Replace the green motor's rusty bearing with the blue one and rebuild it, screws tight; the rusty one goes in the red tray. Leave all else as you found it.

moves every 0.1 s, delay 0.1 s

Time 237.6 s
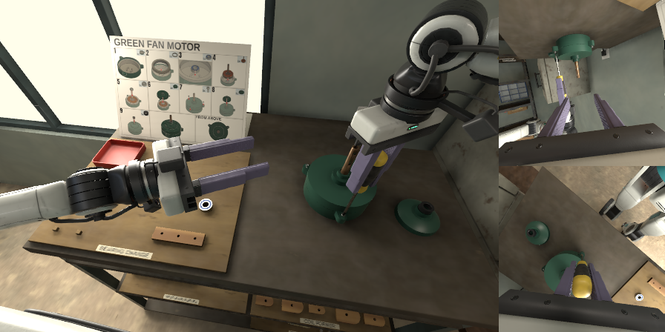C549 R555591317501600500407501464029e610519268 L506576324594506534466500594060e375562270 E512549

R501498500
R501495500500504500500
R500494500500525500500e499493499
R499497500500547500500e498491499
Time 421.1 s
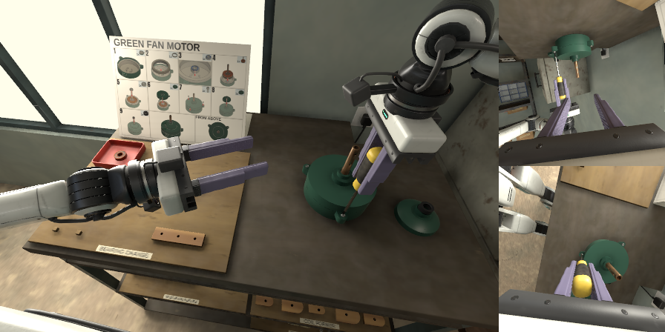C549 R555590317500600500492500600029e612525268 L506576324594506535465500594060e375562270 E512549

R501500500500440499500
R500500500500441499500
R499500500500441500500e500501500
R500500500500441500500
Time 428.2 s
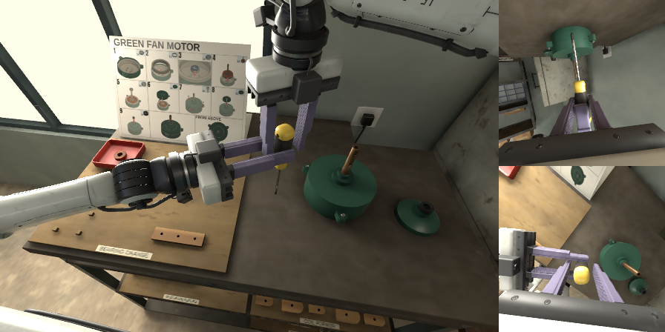C549 R517576329500600500594500535054e578517285 L520577330594506535465500594033e387572279 E512549

R506446499500503500500 L499500500
R522465498500513500500 L494501505497497499500
R541487497499524500500 L487503513494494499500
R555502497499531500500 L476507524489488499500
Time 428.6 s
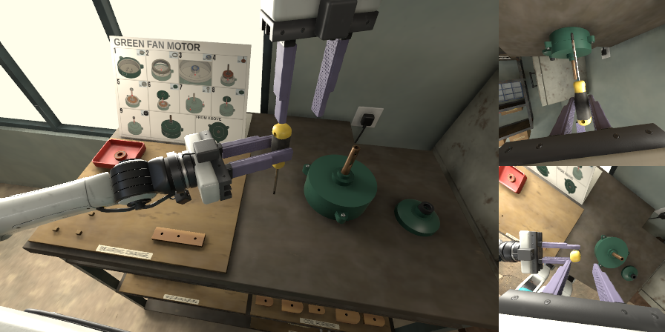C549 R527557328500600500599500517054e583507280 L517577332592506538461504592033e386573277 E512549

R561509496500533500500 L463510534484483498500
R560513495500534500500 L453512539480480498500
R558517496500535500496e540505477 L448513540478478498500
R556523497499535500500 L443514536478476498500
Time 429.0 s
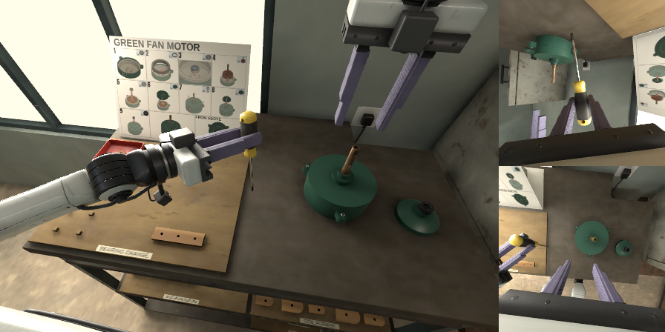C549 R550562326499600500596501472054e598509274 L501582346581516556441526577033e383575270 E512549

R553527496499534500500 L439515530477475498500
R550534496499534499500 L437516525477475498500
R547539497500534499500 L436516520477476497500
R544542497500534499500 L434517513477475497500
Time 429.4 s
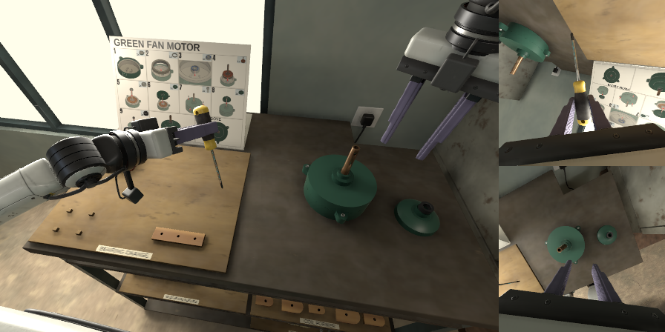C549 R572575324499600500569500428050e613514264 L475588358558537572422549539033e378573263 E512549

R543544497500534500500 L433517506476475498500
R543546497500535500500 L434518499476475498500
R543545497500534499500 L434518492475475498500e487471494
R540542497500532499500 L435519485475474498500e487468493
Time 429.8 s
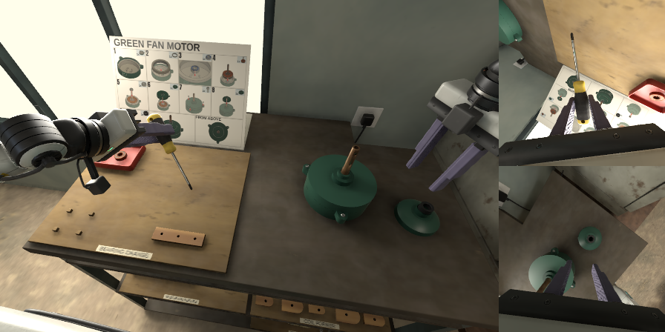C549 R594597323499600500518500402050e623525254 L443597360531564570419557483033e370559259 E512549

R536537498500529500500 L436519478475474498500e489466493
R527527498500521500500 L440519470474474498500e492479490
R516516499500512499500 L444520464474474498500e497496490
R507508500500506499500 L447521459474473498500e499506490
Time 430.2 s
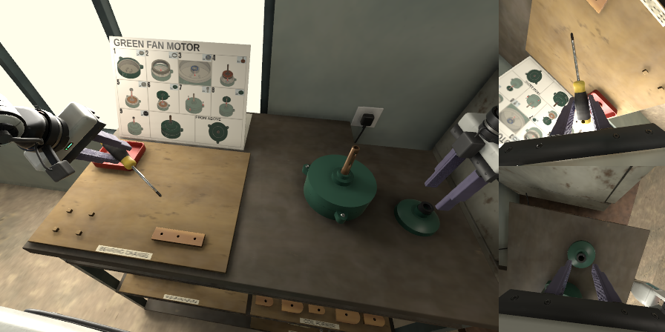C549 R605609322499600499485499401050e626530251 L417605348510587549437544436033e367552254 E512549

L451522455473473498500
L458523451473474498500
L464524450474475498500
L473527457479479499500
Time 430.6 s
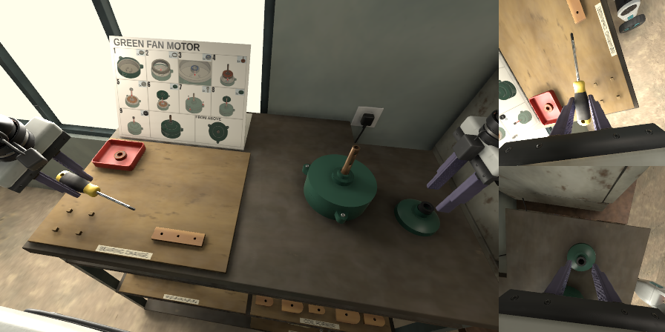C549 R606610322500600499483499401050e626530251 L399615328501599515470514406033e367555250 E512549

L481528469484485499500
L490527483491492500500
L497524494497497500500
L500518499
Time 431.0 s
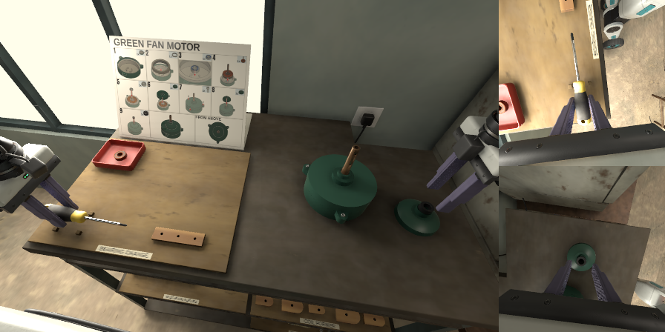C549 R606610322500600499483499401050e626530251 L394625319500600500484500401033e367556249 E512549

L500512500
L500506500
hold
hold
R500509501501500500500 L500501500500500500523
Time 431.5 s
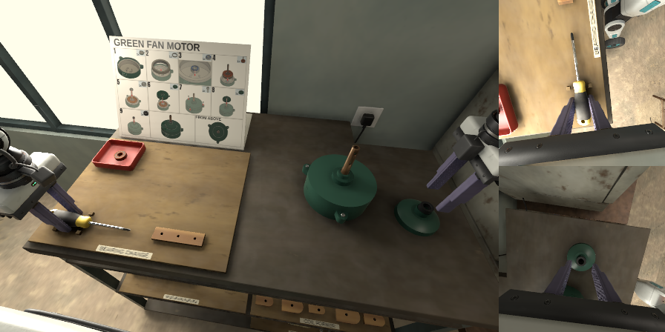C549 R606610322500600499483499401050e626530251 L393629320500600500484500401033e367557249 E512549

R501519502
R501527502
R500530501
R499525500
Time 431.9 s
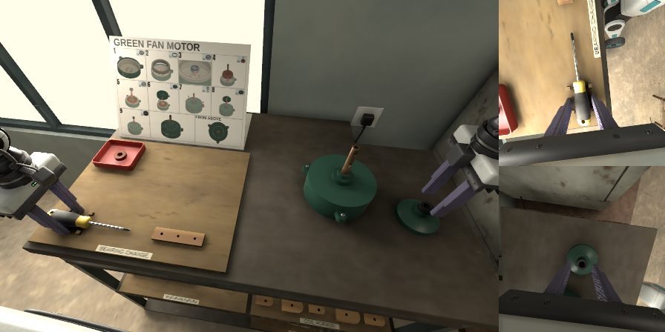C549 R606617322500600500483500401050e625533251 L393629319500600500484500401056e367557249 E512549

R500515500501500500471 L501499500
R500506500 L501495500
R500502500 L500488500
L500478500
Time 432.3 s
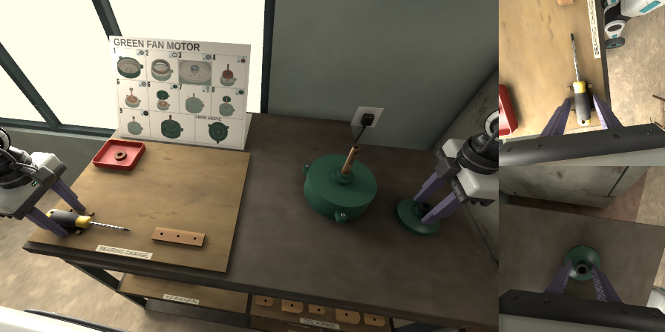C549 R606624322500600501483501401050e625536252 L394629319500600500484500401056e367556249 E512549

L500469500
L500464500
L500465500
L500474500
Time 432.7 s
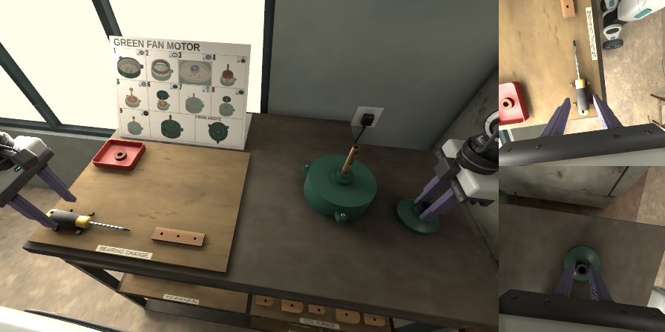C549 R606624322500600501483501401031e625536252 L394616320500600500484500401056e367555249 E512549

L499484500
L500493499
hold
L500500500
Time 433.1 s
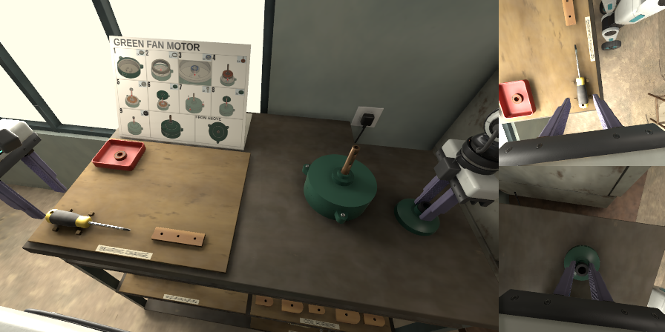C549 R606624322500600501483501401031e625536252 L394608319500600500484500401056e366553250 E512549

hold
hold
hold
R500493500e500494501
R499483500
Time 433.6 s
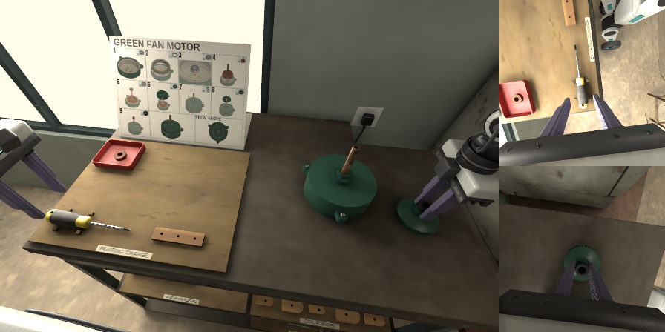C549 R606624322500600501483501401031e625536252 L394608319500600500484500401056e366553250 E512549

R496467501
R493454503499500500500
R492448503
R491448503
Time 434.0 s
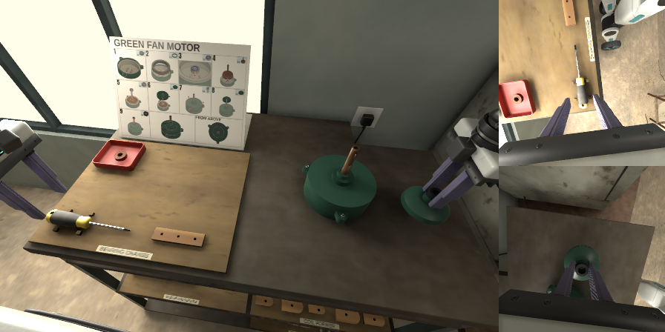C549 R604609323500600501483501401031e625531251 L394609319500600500484500401056e366553250 E512549

R490450503
R489453504
R486459506e490479509
R481466508e487481513
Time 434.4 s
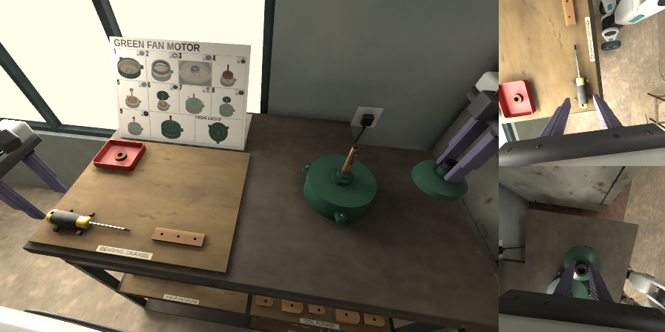C549 R600587325500600500483500401031e624523253 L394609319500600500484500401056e366553250 E512549

R475474509499500499500
R470482511
R465490513500500500500
R462496514
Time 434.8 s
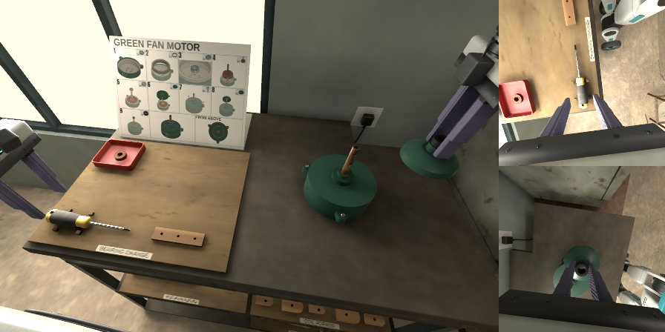C549 R588577329501600499483499401031e617516259 L394608319500600500484500401056e366553250 E512549

R460499515
R459500516
R459500515
R462500514
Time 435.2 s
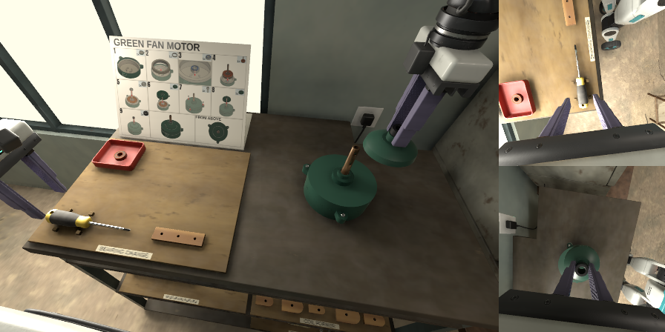C549 R571576336500600499483499401031e607514269 L394608319500600500484500401056e366553250 E512549

R471500511
R482500507
R492500503
R498500501
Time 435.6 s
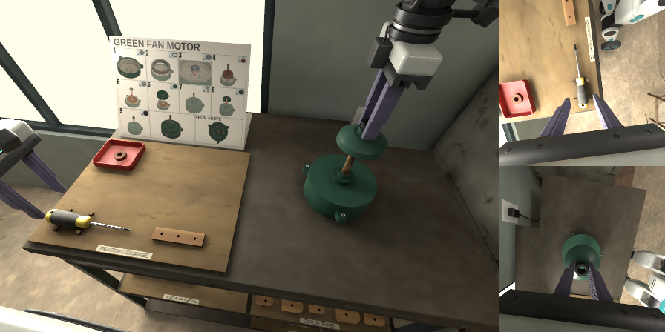C549 R560576340500600499483499401031e598514276 L394608319500600500484500401056e367553250 E512549

hold
hold
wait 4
R500506500
R501514500
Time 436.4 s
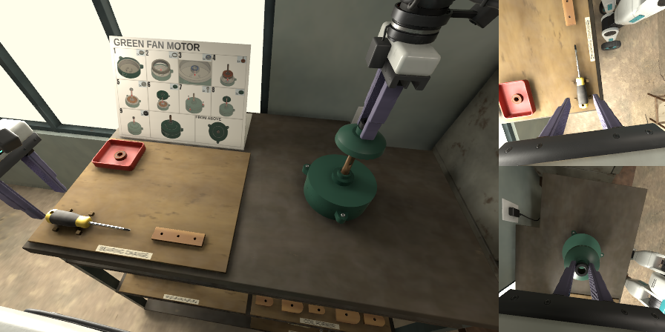C549 R560577340500600500483500401031e598514276 L394608319500600500484500401056e366553250 E512549

R501521500
R500524500
R500523499
R500518500
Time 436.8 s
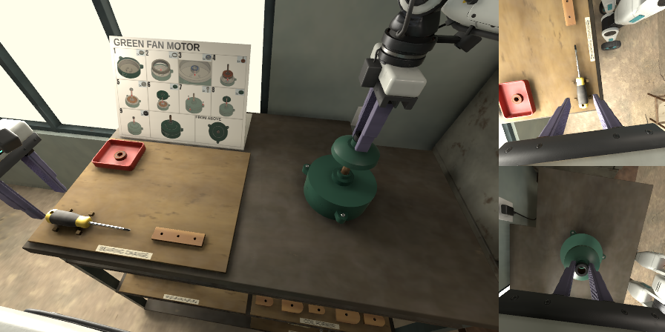C549 R560586340500600499483499401031e599518276 L394608319500600500484500401056e366553250 E512549

R500516500
R500517500
R500523500
R500528500
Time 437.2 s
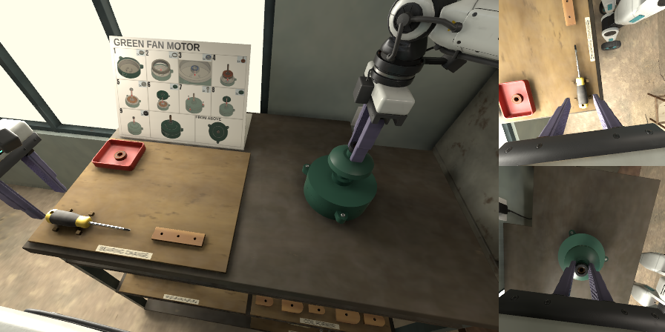C549 R560594340500600500483500401031e599522277 L394608319500600500484500401056e366553250 E512549

R500527500
R500522500
R500516500
R500511500
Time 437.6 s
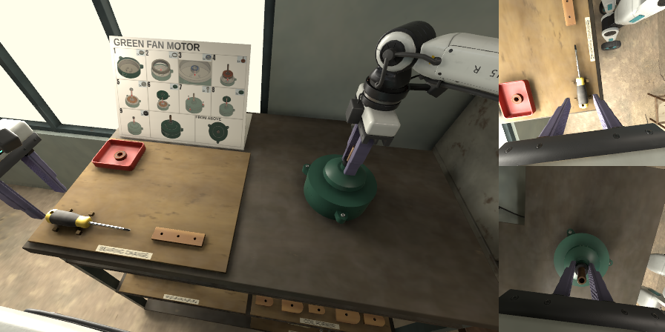C549 R560604340500600500483500401031e600527277 L394608319500600500484500401056e366553250 E512549

hold
hold
R500501500
hold
R500501500500500500525
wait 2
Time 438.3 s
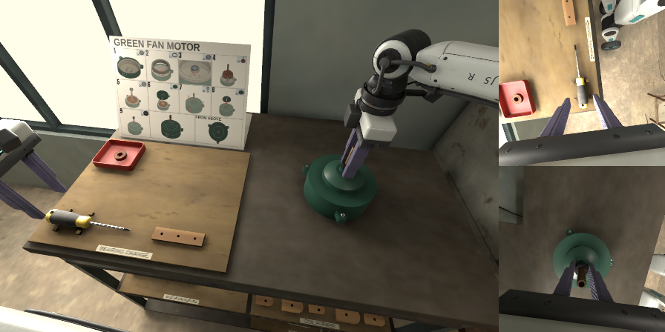C549 R560606340500600500483500401031e599528278 L394608319500600500484500401056e366553251 E512549

hold
R500500500
hold
R500496500
R500488500
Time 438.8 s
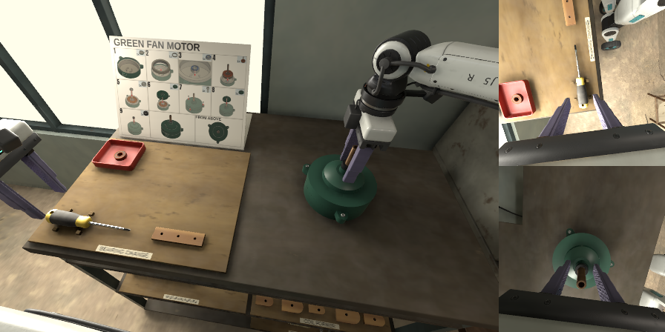C549 R560606340500600500483500401056e599528278 L394608319500600500484500401056e366553250 E512549

R500474500
R500459500
R501449498e500473495
R504446494
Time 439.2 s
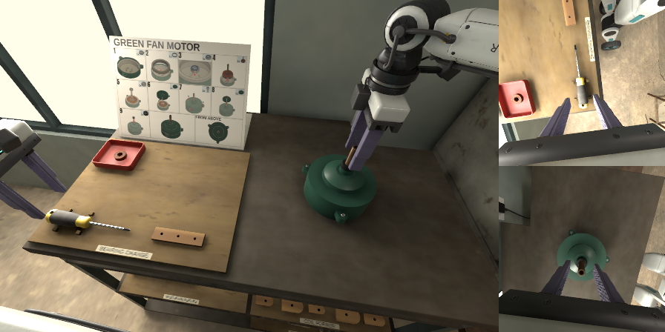C549 R560590340500600500483500401056e600520276 L394608319500600500484500401056e366553250 E512549

R510455482
R519473466
R526488456
R528495453
